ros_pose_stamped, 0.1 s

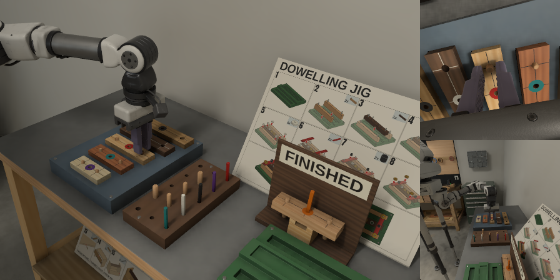R 636 -140 46, 0 0 -100, -99 11 0, 16. Base. Camera 44 -669 571, 73 43 -54, 53 -84 5
pose: {position: {x: 0.6355, y: -0.1399, z: 0.0462}, orientation: {x: -0.666, y: 0.746, z: 0.002, w: 0.000}}
gripper: {position: 0.0163}
base: {forward: 0.0000, left: 0.0000, turn_left: 0.000}

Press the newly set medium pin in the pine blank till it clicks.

pose: {position: {x: 0.6356, y: -0.1399, z: 0.0472}, orientation: {x: -0.666, y: 0.746, z: 0.002, w: -0.001}}
gripper: {position: 0.0003}
base: {forward: 0.0000, left: 0.0001, turn_left: 0.000}
